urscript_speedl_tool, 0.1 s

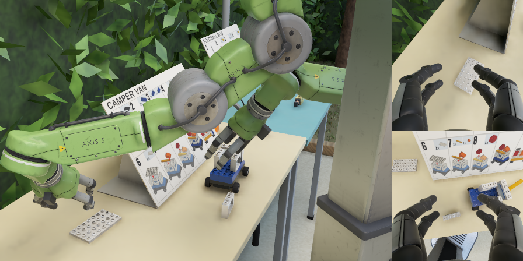R 72 476 951, -45 84 30, 53 -1 85, 78, tips 18 -47 147, 18 47 147, -18 47 147, -18 -47 147. L -280 534 831, 4 77 63, 100 -1 -6, 60, tips 18 38 147, 18 -38 147, -18 -38 147, -18 38 147. Base. Camera 629, 0 40 92, 100 0 0

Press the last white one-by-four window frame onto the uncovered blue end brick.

speedl(in_tool([-0.107, -0.060, 0.129, 0.30, -0.04, -0.44]), a=5) # right
rq_move(98) # right
set_thumb([0.000, 0.000, 0.000]) # right
set_index([0.000, 0.000, 0.000]) # right
set_middle([0.000, 0.000, 0.000]) # right
set_ring([0.000, 0.000, 0.000]) # right
speedl(in_tool([0.000, 0.000, 0.000, 0.00, 0.00, 0.00]), a=5) # left
rq_move(133) # left
set_thumb([0.000, 0.000, 0.000]) # left
set_index([0.000, 0.000, 0.000]) # left
set_middle([0.000, 0.000, 0.000]) # left
set_ring([0.000, 0.000, 0.000]) # left
set_base([0.000, 0.000, 0.00])
